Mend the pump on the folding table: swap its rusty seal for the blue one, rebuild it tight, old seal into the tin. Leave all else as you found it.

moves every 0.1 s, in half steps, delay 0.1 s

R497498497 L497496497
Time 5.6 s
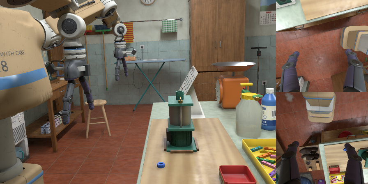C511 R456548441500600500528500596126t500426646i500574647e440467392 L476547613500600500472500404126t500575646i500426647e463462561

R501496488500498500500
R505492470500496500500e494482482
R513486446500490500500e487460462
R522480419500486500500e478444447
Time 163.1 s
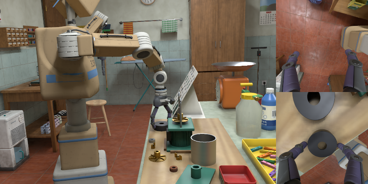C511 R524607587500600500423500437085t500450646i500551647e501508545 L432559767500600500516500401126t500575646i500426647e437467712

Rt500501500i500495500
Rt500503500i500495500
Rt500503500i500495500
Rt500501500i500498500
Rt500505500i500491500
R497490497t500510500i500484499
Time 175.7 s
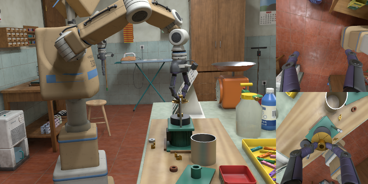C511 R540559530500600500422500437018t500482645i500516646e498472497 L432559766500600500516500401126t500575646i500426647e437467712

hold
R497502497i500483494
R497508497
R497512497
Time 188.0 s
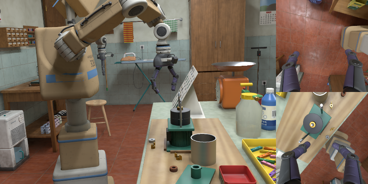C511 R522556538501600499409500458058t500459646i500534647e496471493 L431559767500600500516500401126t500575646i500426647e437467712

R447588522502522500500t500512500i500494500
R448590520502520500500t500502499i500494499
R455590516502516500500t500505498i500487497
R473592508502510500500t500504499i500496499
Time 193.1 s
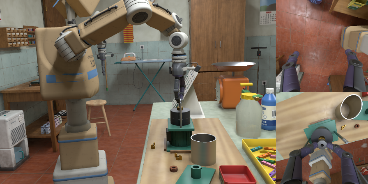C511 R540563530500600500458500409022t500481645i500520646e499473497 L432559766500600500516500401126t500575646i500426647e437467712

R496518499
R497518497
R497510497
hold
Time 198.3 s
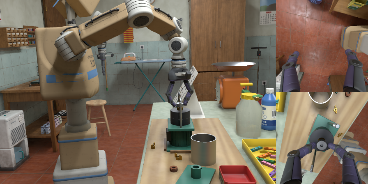C511 R539567530500600500413500451032t500475646i500524646e500476497 L432559766500600500516500401126t500575646i500426647e437467712

R499498498500398500500t500504500e504508501
R499498498500476498500t500501499i500500501
R497498497500560498500t500506498i500492498
R497500497500606500500t500512495i500482493
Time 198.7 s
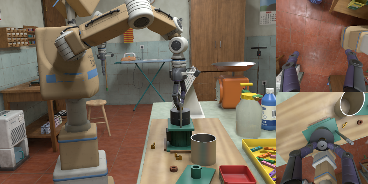C511 R540567530500600500440500420026t500479646i500521647e501478495 L432559767500600500516500401126t500575646i500426647e437467712

R499498498500614500500t500516494i500478490e505514503
R499498498500618500500i500479491
R497498497500618500500t500516494e503504505
R497498497500618500500e502496509
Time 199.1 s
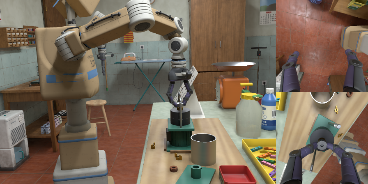C511 R540567530500600500400500500022t500481645i500519646e501481495 L432559766500600500516500401126t500575646i500426647e437467712

R497498497500616500500i500479492
R497498497500618500500e502500509
R497498497500618500500t500512496i500484494
R497496497500616500500t500504499i500494499e502498509
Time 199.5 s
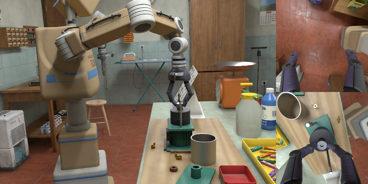C511 R540567530500600500425501566022t500481645i500519646e501480495 L432559766500600500516500401126t500575646i500426647e437467712

R497498497502608500500t500499500i500501500
R497498497500572500500t500497500i500503500
hold
R498498500500504500500
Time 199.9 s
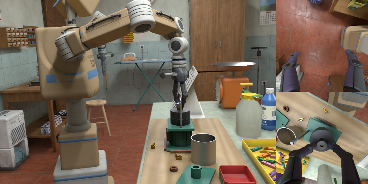C511 R540567530500600499477501597027t500478646i500521646e502481495 L432559766500600500516500401126t500575646i500426647e437467712

hold
R499498498500492500500t500499500i500501500
R497498497500454500500
R497498497500412500500e496484507
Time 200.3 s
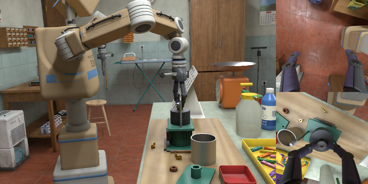C511 R540567530500600499473501596029t500477646i500522646e501481495 L432559766500600500516500401126t500575646i500426647e437467712

R497498497502388500500t500499500i500501500
R499496498502382500500
R499498498500384500500i500501500
R499498498500382500500
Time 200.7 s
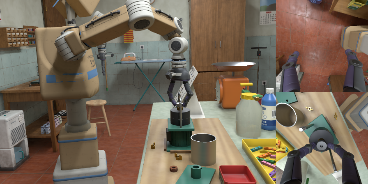C511 R540567530500600500413500549031t500476646i500523646e500477497 L432559766500600500516500401126t500575646i500426647e437467712

R497498497500386500500e499496504
R497496497500386498500
R497498497500384500500e502506500
R499498498500384500500t500504500i500496500
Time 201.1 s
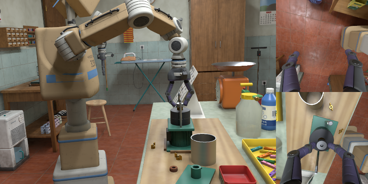C511 R539567530501600500405500470032t500476646i500524646e500476497 L432559766500600500516500401126t500575646i500426647e437467712

R499500498500384500500e503506503
R499496498500398500500t500504500
R497498497500476500500i500497499
R499498498500560500500t500508497i500488496
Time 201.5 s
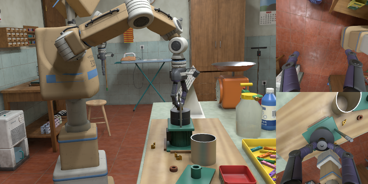C511 R540567530500600500449500414025t500479646i500521646e500476497 L432559766500600500516500401126t500575646i500426647e437467712

R497498497502606500500t500513495i500480492
R499498498500616500500t500515494i500478491
R499498498500616500500t500515494i500478491
R499498498500616500500t500516494e503508503
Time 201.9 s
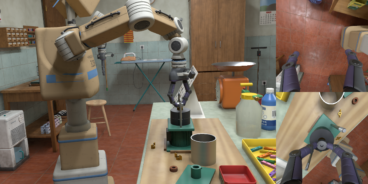C511 R540567530500600500405500469022t500481645i500519645e501481495 L432559766500600500516500401126t500575646i500426647e437467712

R497498497500616500500t500515494e501498504
R497498497500618500500e501496506
R497498497500616500500e502498509
R497498497500616500500t500512496i500484494
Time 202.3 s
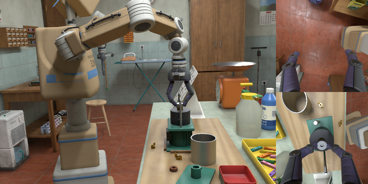C511 R540567530500600500413500549021t500481645i500519645e501480495 L432559767500600500516500401126t500575646i500426647e437467712

R497498497500616500500t500504499i500494499e502502507
R497498497500604500500t500499500i500501500
R497498497500524500500t500497500i500503500e500490510
R497498497500440500500
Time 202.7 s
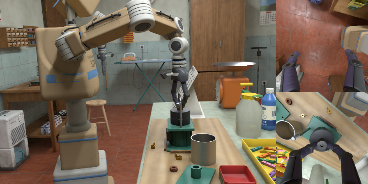C511 R540567530500600500468500595025t500479646i500520646e501480495 L432559766500600500516500401126t500575646i500426647e437467712

R497496497500392500500
R496498499500384500500
R499498498500382500500
R499498498500384500500e501496506
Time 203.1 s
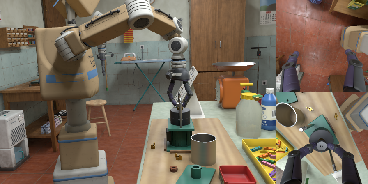C511 R539567530500600500413500549028t500477646i500522646e500476497 L432559766500600500516500401126t500575646i500426647e437467712

R499498498500384500500e502504500
R499498498500384500500t500499500i500501500
R499498498500384500500i500502500e501504502
R497496497500384500500t500504500i500497501
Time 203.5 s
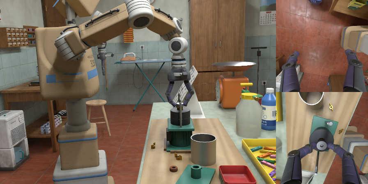C511 R540567530500600500404500470029t500477646i500522646e500476497 L432559766500600500516500401126t500575646i500426647e437467712

R497498497502382500500i500497501e502506500
R499498498502398500500
R497500497500474500500t500502499i500496498
R499498498500560500500t500508497i500487495
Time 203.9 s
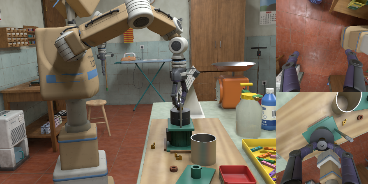C511 R540567530500600500449500414025t500479646i500521647e500477497 L432559766500600500516500401126t500575646i500426647e437467712

R497498497500606500500t500514494i500479491
R499498498500618500500t500515494i500479491e506512501
R499496498500618500500t500516494i500478491
R499496498500618500500
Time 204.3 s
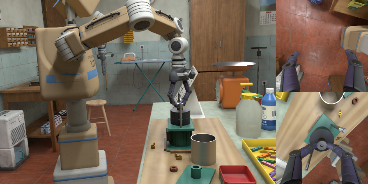C511 R540567530500600500405500469021t500481645i500519645e501480495 L432559766500600500516500401126t500575646i500426647e437467712

R497498497500618500500e503508503
R497498497500618500500e500494508
R497496497498616500500
R497496497500618500500t500511496i500484494e502502507
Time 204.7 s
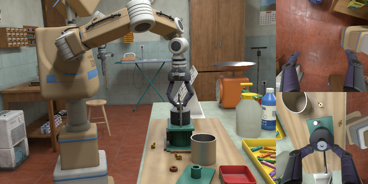C511 R540567530500600500413500549021t500481645i500519646e501480495 L432559766500600500516500401126t500575646i500426647e437467712

R497498497500616500500t500504499i500494499
R497496497500602500500t500499500i500501500e501496506
R497498497500524500500t500497500i500503500
R496498499500440500500
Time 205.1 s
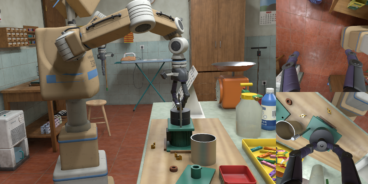C511 R540567530500600499468501595025t500479646i500520646e501480496 L432559766500600500516500401126t500575646i500426647e437467712

R496498499500394500500
R499498498500384500500
R499498498502382500500
R499498498502382500500e499496504
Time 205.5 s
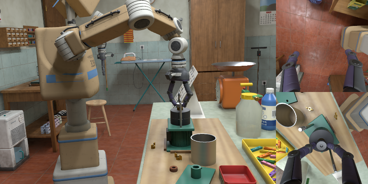C511 R540567530500600500409500541028t500477646i500522646e500477497 L432559766500600500516500401126t500575646i500426647e437467712

R497498497500384500500t500499500i500501500
R497498497500384500500e501502502
R499496498500382500500i500502500
R499498498500384500500t500504501i500496501e501502502
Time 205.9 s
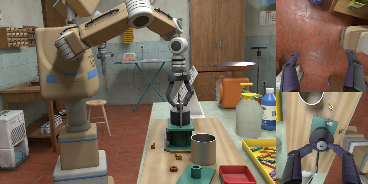C511 R539567530500600500405500470030t500476646i500523646e500476497 L432559766500600500516500401126t500575646i500426647e437467712

R499498498500384500500i500496501e501504502
R497498497500392500500t500504500
R499498498500428500500t500504498i500494498
Rt500509496i500486494
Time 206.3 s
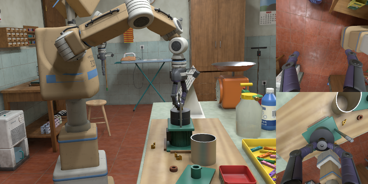C511 R540567530500600500454500411025t500479647i500521647e500476497 L432559766500600500516500401126t500575646i500426647e437467712

Rt500512495i500483493
Rt500512495i500482492
R497496497502508499500t500514495i500478491
R497496497502546499500
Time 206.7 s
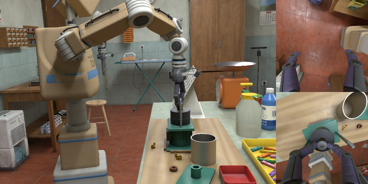C511 R540567530500600500458500409022t500481645i500519646e500476497 L432559766500600500516500401126t500575646i500426647e437467712

R499496498500588500500t500516494i500477490
R499496498500612500500
R498496500500616500500
R497496497500618500500e506514501
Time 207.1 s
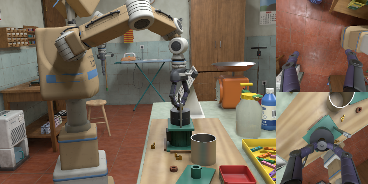C511 R540567530500600500409500459021t500481646i500519646e501480495 L432559767500600500516500401126t500575646i500426647e437467712

R497496497500616500500e505506505
R497496497500618500500t500515494i500479491e502500507
R497496497500618500500e502500507
R497496497500616500500
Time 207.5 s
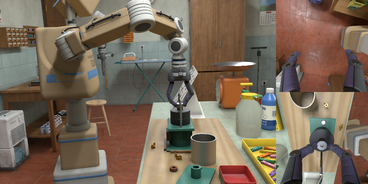C511 R540567530500600500404500530021t500481646i500519646e501480495 L432559767500600500516500401126t500575646i500426647e437467712

R497496497500618500500t500511496i500484494e502502507
R497496497500616500500t500504499i500494499e502498509
R496496499500600500500t500499500i500501500e500494508
R496498499500528500500t500497500i500503500
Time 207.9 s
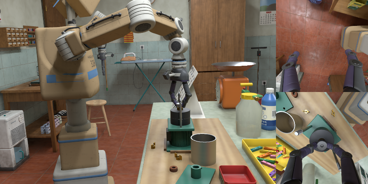C511 R540567530500600499456501590023t500480646i500519647e501480495 L432559766500600500516500401126t500575646i500426647e437467712

R497498497500442500500t500497499i500503499
R499498498500394500500
R499498498500382500500t500499500i500502500
R499498498502384500500
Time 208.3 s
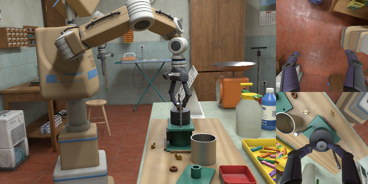C511 R540567530500600499425501567029t500476645i500522646e501478497 L432559766500600500516500401126t500575646i500426647e437467712

R499498498502384500500t500499501i500502501
R497498497500382500500e501500504
R497498497500384500500
R497498497500384500500e502504500
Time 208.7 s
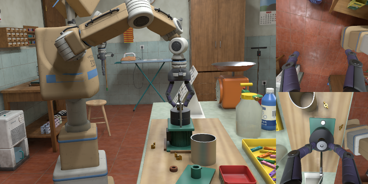C511 R539567530500600500400500490032t500475646i500524647e500477497 L432559766500600500516500401126t500575646i500426647e437467712

R499496498500382500500t500505500i500495500
R499498498500384500500t500505499i500494499e501504502
R499498498500398500500t500504500i500495500
R497498497500476500500t500506498i500492497
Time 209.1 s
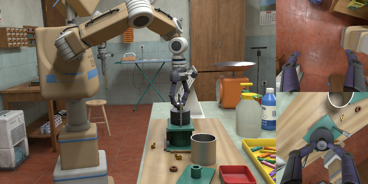C511 R539567530500600500446500416025t500479646i500520647e500477497 L432559766500600500516500401126t500575646i500426647e437467712

R499498498500560498500t500512496i500484494
R499498498500608498500t500516494i500476490
R499498498500616500500
R497498497500616500500t500516494e506514501
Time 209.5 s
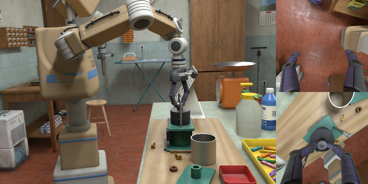C511 R540567530500600500413500450021t500481646i500519646e501480496 L432559766500600500516500401126t500575646i500426647e437467712

R497498497500616500500
R497498497500618500500t500515494i500479491e501504502
R497498497500618500500e501498506
R497496497500616500500i500480492
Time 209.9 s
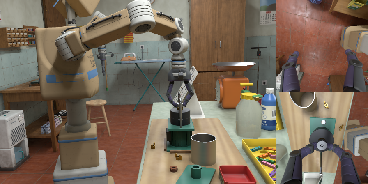C511 R540567530500600500405500530021t500481646i500518646e501481495 L432559766500600500516500401126t500575646i500426647e437467712

R497498497500614500500t500511496i500485495e503502505
R497498497500616500500t500504499i500495499e501496506
R497496497500602500500t500499500i500501500
R497498497500526500500t500497500i500503500e500494508
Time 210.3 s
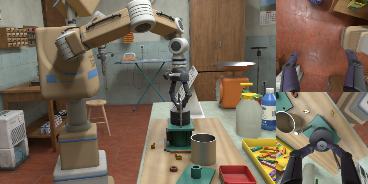C511 R540567530500600499457501590023t500480646i500519646e501481495 L432559766500600500516500401126t500575646i500426647e437467712

R497498497500440500500t500497500i500503500
R496498499500394500500
R499498498500386500500t500498500i500502500
R499498498502382500500
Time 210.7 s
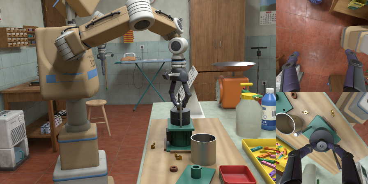C511 R539567530500600499425501567029t500476646i500522646e501478497 L432559766500600500516500401126t500575646i500426647e437467712

R499496498502382500500
R499498498500384500500i500501500e501502502
R499498498500386500500i500501500
R497498497500382500500e502506500
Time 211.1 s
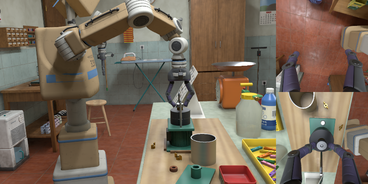C511 R540567530500600500400500491032t500475646i500524646e500477497 L432559766500600500516500401126t500575646i500426647e437467712

R497498497500382500500t500505500i500495500
R497498497500384500500i500495500e501504502
R499498498502400500500t500504500i500495500
R499498498502476500500t500504498i500495498
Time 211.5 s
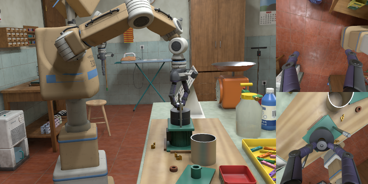C511 R539567530500600500446500416025t500479646i500520647e500477497 L432559766500600500516500401126t500575646i500426647e437467712

R499498498500560498500t500509496i500486495
R497498497500606498500t500515494i500478491
R497498497500616500500i500478491e506512501
R499498498500618500500t500516494i500478490
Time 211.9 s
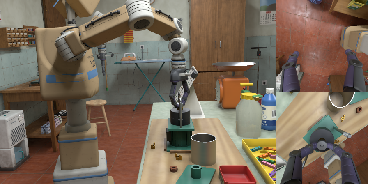C511 R539567530501600500414501449022t500480645i500518646e501479495 L432559766500600500516500401126t500575646i500426647e437467712

R498498500500618500500i500478491
R497496497500616500500e503508503
R497498497500618500500e502498509
R497498497500616500500
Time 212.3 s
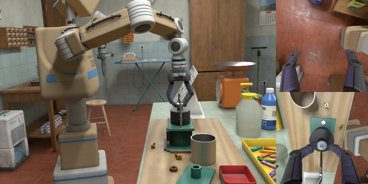C511 R540567530500600500405500530021t500481645i500518646e501481495 L432559766500600500516500401126t500575646i500426647e437467712

R497496497500616500500t500512496i500483494e502498509
R497498497500618500500t500504499i500494498
R497498497500610500500t500499500i500501500e500494508
R497498497500570500500t500497500i500503500
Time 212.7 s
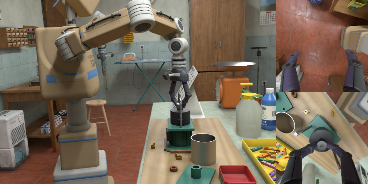C511 R540567530500600499457501590023t500480646i500519646e501481495 L432559767500600500516500401126t500575646i500426647e437467712

R497496497500528500500t500497500i500503500
R498498500
Ri500502500
Rt500499500i500502500
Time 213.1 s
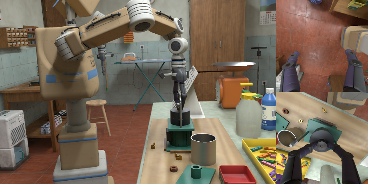C511 R539567530500600499478501598029t500476646i500522646e501480496 L432559766500600500516500401126t500575646i500426647e437467712

hold
R499496498500474500500t500499500
R499498498500430500500i500501500
R499498498502396500500
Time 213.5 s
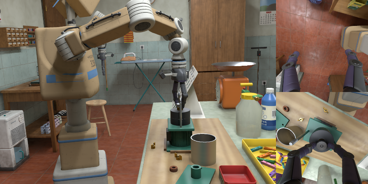C511 R540567530500600499458501591032t500475646i500524646e501479496 L432559766500600500516500401126t500575646i500426647e437467712

R497498497500384500500
R497498497500386500500
R497498497500386500500
R499498498500384500500e501500504
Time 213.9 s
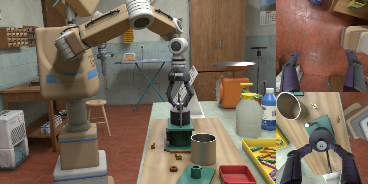C511 R539568530500600500405500531032t500475646i500524646e500477497 L432559766500600500516500401126t500575646i500426647e437467712

R499496498500384500500
R499498498502382500500e502506499
R497498497502384500500
R497498497500384500500t500505500i500495500e501502502
